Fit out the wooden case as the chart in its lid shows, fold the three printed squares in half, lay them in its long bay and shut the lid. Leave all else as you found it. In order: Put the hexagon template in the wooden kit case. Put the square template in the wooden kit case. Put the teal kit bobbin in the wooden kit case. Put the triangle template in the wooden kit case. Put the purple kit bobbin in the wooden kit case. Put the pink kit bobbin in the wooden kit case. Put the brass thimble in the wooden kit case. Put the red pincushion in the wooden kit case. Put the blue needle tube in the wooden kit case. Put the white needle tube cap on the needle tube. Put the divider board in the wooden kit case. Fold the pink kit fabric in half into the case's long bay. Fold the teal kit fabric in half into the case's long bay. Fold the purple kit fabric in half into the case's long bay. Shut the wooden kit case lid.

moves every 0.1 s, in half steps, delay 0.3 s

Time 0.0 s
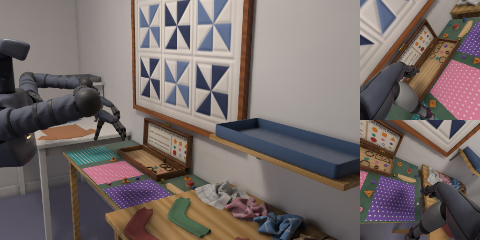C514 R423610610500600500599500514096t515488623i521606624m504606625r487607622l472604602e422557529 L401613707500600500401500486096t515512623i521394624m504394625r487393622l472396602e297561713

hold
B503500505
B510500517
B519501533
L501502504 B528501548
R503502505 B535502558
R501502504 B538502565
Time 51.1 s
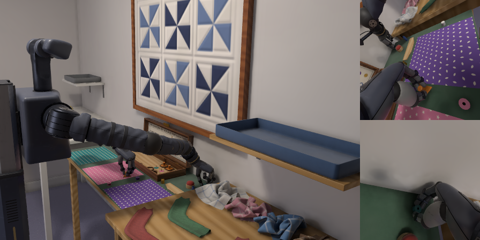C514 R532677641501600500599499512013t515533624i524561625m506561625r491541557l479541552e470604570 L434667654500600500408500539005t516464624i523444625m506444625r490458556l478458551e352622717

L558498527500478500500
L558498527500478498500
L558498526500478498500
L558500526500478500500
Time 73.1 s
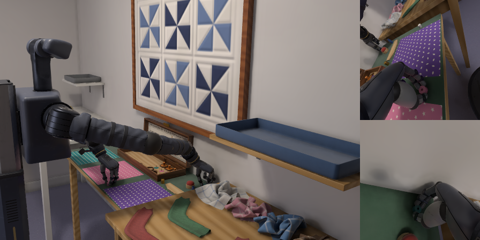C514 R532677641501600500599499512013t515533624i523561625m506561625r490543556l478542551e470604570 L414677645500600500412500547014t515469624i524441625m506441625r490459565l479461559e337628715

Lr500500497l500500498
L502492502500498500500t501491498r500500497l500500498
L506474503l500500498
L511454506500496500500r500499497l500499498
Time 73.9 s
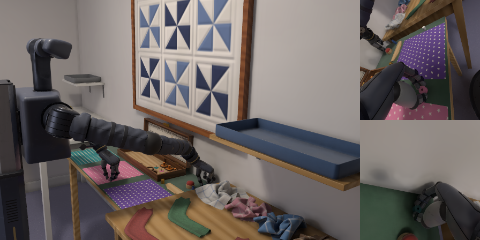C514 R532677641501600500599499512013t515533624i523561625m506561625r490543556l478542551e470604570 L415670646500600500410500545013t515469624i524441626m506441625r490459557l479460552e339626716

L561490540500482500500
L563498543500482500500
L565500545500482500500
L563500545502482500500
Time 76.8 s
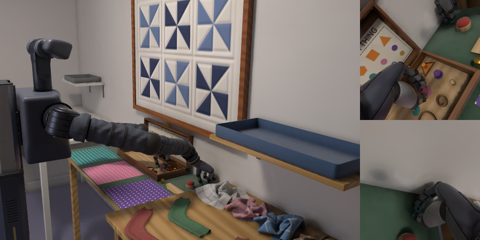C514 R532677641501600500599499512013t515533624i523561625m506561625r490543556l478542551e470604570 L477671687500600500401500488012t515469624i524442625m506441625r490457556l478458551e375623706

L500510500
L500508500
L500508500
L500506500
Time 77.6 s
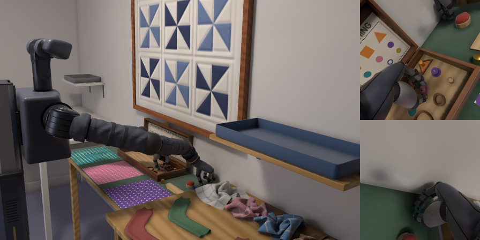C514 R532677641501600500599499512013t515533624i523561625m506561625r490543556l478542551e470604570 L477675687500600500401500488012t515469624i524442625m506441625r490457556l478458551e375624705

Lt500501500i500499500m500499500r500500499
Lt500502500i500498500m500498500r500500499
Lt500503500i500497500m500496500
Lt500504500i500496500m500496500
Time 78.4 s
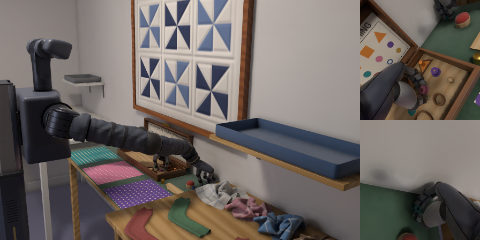C514 R532677641501600500599499512013t515533624i523561625m506561625r490543556l478542551e470604570 L477675687500600500401500488019t515472625i525439626m506438625r490458556l478458551e375625705

Lr500500503l500500502
Lr500499504l500500502
L500498500
L500484500r500500502l500500502
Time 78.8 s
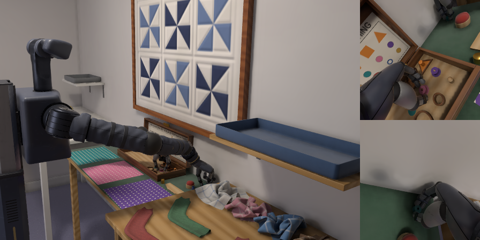C514 R532677641501600500599499512013t515533624i523561625m506561625r490543556l478542551e470604570 L477675687500600500401500488023t515473624i524434626m506435625r490460561l479461555e375625705

L500468498t500503500i500497500m500497500r500500502l500500502
L500454490r500501501
L500448478
L503456462
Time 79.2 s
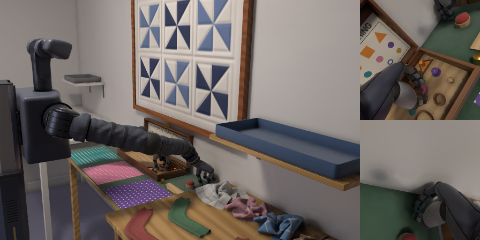C514 R532677641501600500599499512013t515533624i523561625m506561625r490543556l478542551e470604570 L477674687500600500401500488023t515473624i524434626m506434625r490459565l478461558e375624705

L504472448
L505488440
L508496436
L508500436e527502477
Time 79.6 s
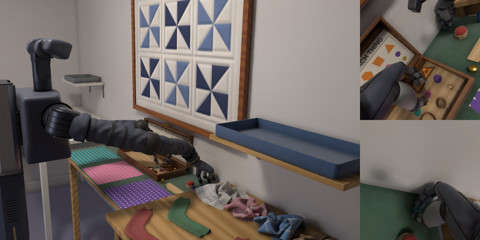C514 R532677641501600500599499512013t515533624i523561625m506561625r490543556l478542551e470604570 L477664682500600500401500488029t515475625i524432626m507431625r490460566l478461559e377622706

L506500436
L508500436
L506504436
L505512444
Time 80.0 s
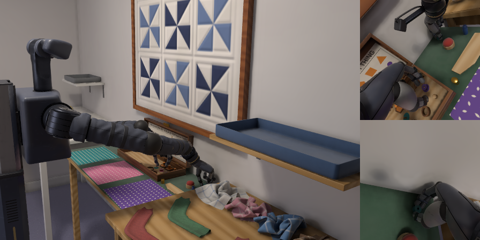C514 R532677641501600500599499512013t515533624i523561625m506561625r490543556l478542551e470604570 L478662669500600500401500488029t515475625i524432626m507431625r490460566l478461559e382623701

L503518454
L502520470
L499520485
L499512494
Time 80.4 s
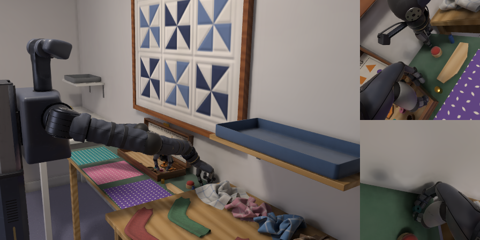C514 R532677641501600500599499512013t515533624i523561625m506561625r490543556l478542551e470604570 L480664655500600500401500488029t515475625i524432626m507431625r490460566l478461559e387625695

hold
hold
hold
L500504500
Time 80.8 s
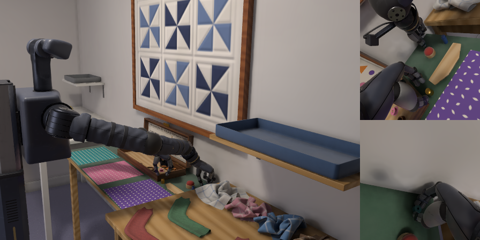C514 R532677641501600500599499512013t515533624i523561625m506561625r490543556l478542551e470604570 L480667651500600500401500488029t515475625i524432626m507431625r490460566l478461559e387627692

L498510500
L498516500
L500520500
L500520500
L498520500
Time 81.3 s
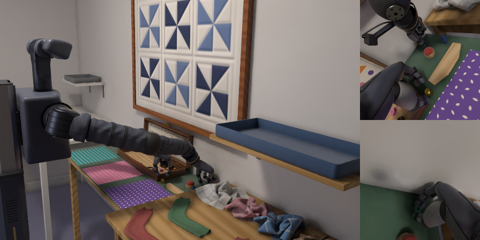C514 R532677641501600500599499512013t515533624i523561625m506561625r490543556l478542551e470604570 L480668651500600500401500488029t515475625i524432626m507431625r490460566l478461559e387627691

L498520500
L500518500
L500512500
L500508500
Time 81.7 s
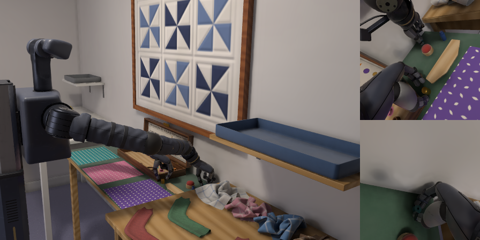C514 R532677641501600500599499512013t515533624i523561625m506561625r490543556l478542551e470604570 L480673651500600500401500488029t515475625i524432626m507431625r490460566l478461559e386629690

L500504500
hold
hold
Lt500494500i500506500m500505500
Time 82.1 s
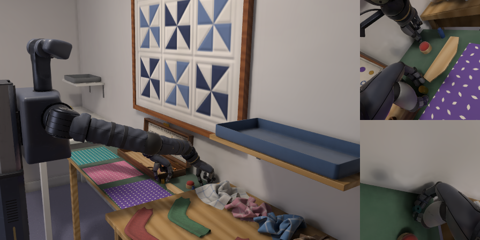C514 R532677641501600500599499512013t515533624i523561625m506561625r490543556l478542551e470604570 L480676651500600500401500488029t515475625i524432626m507431625r490460566l478461559e386630690

hold
Lt500494500i500506500m500505500
Lt500495500i500506500m500505500
Lt500495500i500506500m500505500
Lt500495500i500506500m500505500
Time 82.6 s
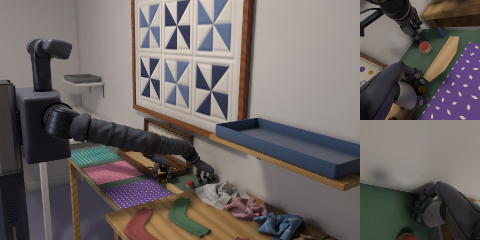C514 R532677641501600500599499512013t515533624i523561625m506561625r490543556l478542551e470604570 L480676651500600500401500488021t515471625i524436626m507435625r490460566l478461559e386630690

Lt500498499i499502499m500501499
Lt501493498i499503499m500502499r500500499
Lt502489496i499505498m499504498r500500497l501499497
hold
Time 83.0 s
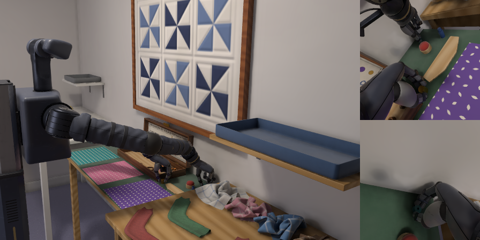C514 R532677641501600500599499512013t515533624i523561625m506561625r490543556l478542551e470604570 L480676651500600500401500488012t515468625i524441626m507440626r490460566l478461559e386630690

Lt501489497i499507498m500505498r500500497
Lr500500497l500500498
Ll500500498
Lt501490497r500500497l500499498
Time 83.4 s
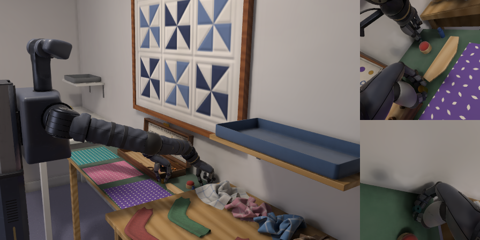C514 R532677641501600500599499512013t515533624i523561625m506561625r490543556l478542551e470604570 L480676651500600500401500488011t515466624i524441626m506440625r490460564l479460557e386630690

hold
L500494500r500499497l500499498
L500482500
L500470500e506484509
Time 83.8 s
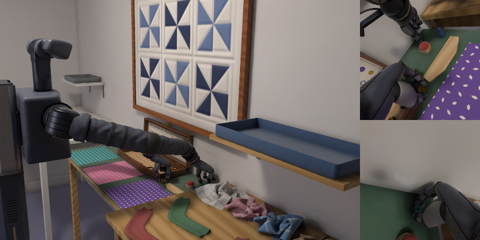C514 R532677641501600500599499512013t515533624i523561625m506561625r490543556l478542551e470604570 L480676651500600500401500488010t515466624i524442626m507440625r490460560l479460554e386630690

L500458500r500499499l500499498
L499454506
L498456512500504500500
Rt500510497i500494498 L495464524500510500500r499499499
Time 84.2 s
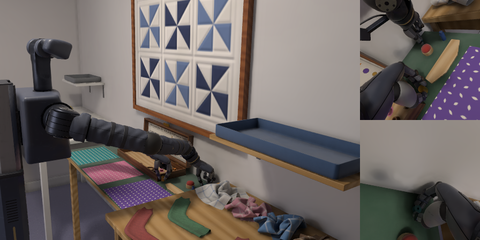C514 R532677641501600500599499512013t515533624i523561625m506561625r490543556l478542551e470604570 L480672651500600500401500488010t515466624i524442626m507440625r490459557l478459552e386628691

L491480535500518500500
L487492544500522500500
L487498546500522500500
L487502546500524500500
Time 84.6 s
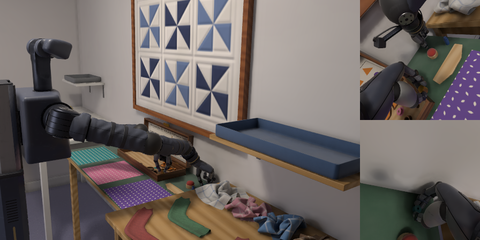C514 R532677641501600500599499512013t515533624i524561625m506561625r490543556l478542551e470604570 L479663654500600500400500493010t515466624i524442626m507440625r490458556l478458551e386625694

L487506544500524502500
Rt503510497 L489516537498518502500
L494530521498510500500
L497534507
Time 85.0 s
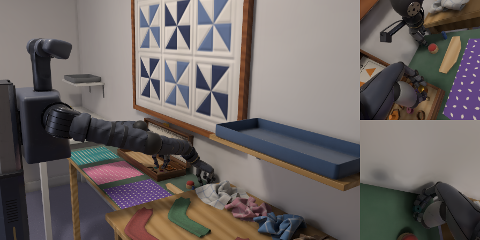C514 R532677641501600500599499512012t514534624i524560625m506561625r490543556l478542551e470604570 L476663665500600500401500511010t515466624i524442626m507440625r490458556l478458551e381622702

L498526500
L500514500
hold
hold
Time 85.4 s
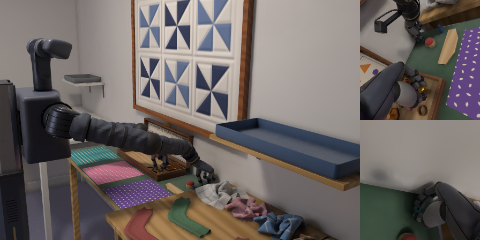C514 R532677641501600500599499512013t515534624i524560625m506561625r490543556l478542551e470604570 L475668669500600499402500518010t515466624i524442626m507440625r490458556l478458551e377623704

hold
L500500498
L500504498
L500508500
L500508500
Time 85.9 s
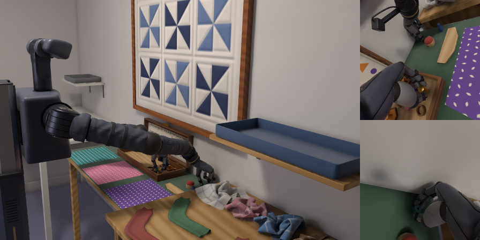C514 R532677641501600500599499512013t515534624i524560625m506561625r490543556l478542551e470604570 L475670669500600499402500517010t515466624i524442626m507440625r490458556l478458551e377624704

L500506500
L498506500
L498506500
L500506500
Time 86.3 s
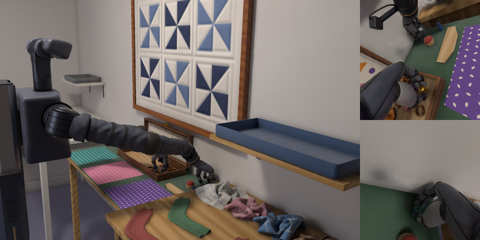C514 R532677641501600500599499512013t515534624i524560625m506561625r490543556l478542551e470604570 L475671669500600499402500517010t515466624i524442626m507440625r490458556l478458551e377624703

L500508500e502496502
L500508500
Lt502490497i498507497r500499500
hold
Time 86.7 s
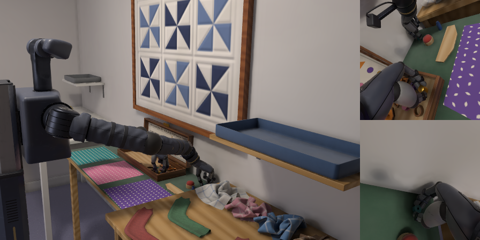C514 R532677641501600500599499512013t515534624i524560625m506561625r490543556l478542551e470604570 L475672669500600499402500517010t515466624i524442626m507440625r490458556l478458551e377625703

hold
Lt501495499i499504499m500502499
Lt499500500i500500501m500499500r500501500
Lt500501500i500499500m500498500
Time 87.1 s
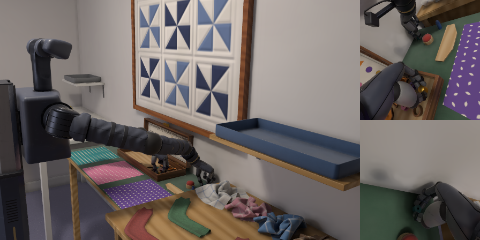C514 R532677641501600500599499512013t515534624i524560625m506561625r490543556l478542551e470604570 L475673669500600499402500517011t515466624i524442626m507440625r490457556l478458551e377624704

Lt500502500i500497500m500497500
Lt500503500i500496500m500497500
Rt503510497i498494498 Li500497500
Lt500501500i500497500r500500503l500502503
